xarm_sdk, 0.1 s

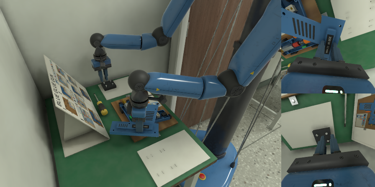R 545 -338 862, 0 0 -100, 99 11 0, 18. L 486 77 868, 0 0 -100, 44 90 0, 25. Base. Camera 660 542 1432, -28 -73 -62, -93 37 -1
right.set_servo_cartesian([544.9, -337.8, 862.0, 180.0, -0.1, 96.2])
right.set_gripper_position(162)
left.set_servo_cartesian([485.6, 76.9, 868.1, 179.9, 0.0, 154.2])
left.set_gripper_position(226)
base.move(0.0, 0.0, 0.0)

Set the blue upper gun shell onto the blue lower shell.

right.set_servo_cartesian([544.8, -337.8, 862.1, 180.0, -0.1, 96.2])
left.set_servo_cartesian([481.3, 49.5, 868.8, 179.9, -0.1, 139.7])
left.set_gripper_position(108)
base.move(-0.1, 0.0, 0.0)
